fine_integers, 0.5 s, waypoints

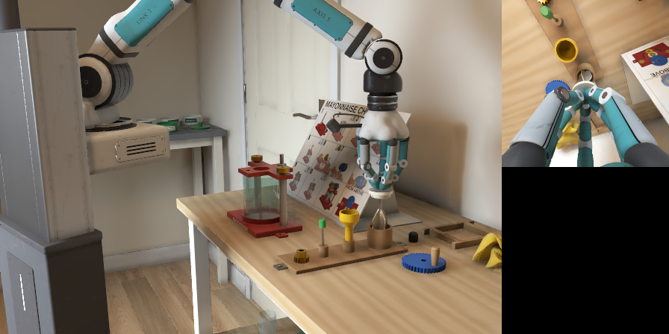R 411 -501 997, 0 0 -100, 98 -17 0, 4, tips 0 -10 146, 10 -3 147, 6 9 146, -6 8 146, -9 -3 147. Base. Camera -539 -1160 1285, 65 73 -22, 74 -67 -3
41076,-50144,99672,24060,20199,-25,450,0,-964,14584,975,-324,14674,635,883,14631,-608,823,14631,-904,-286,14742,0,0,0

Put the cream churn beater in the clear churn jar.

40885,-48992,107846,24201,20048,-27,0,0,222,13872,-924,277,13348,-496,-638,13416,447,-675,13424,1122,385,13279,6,-7,0
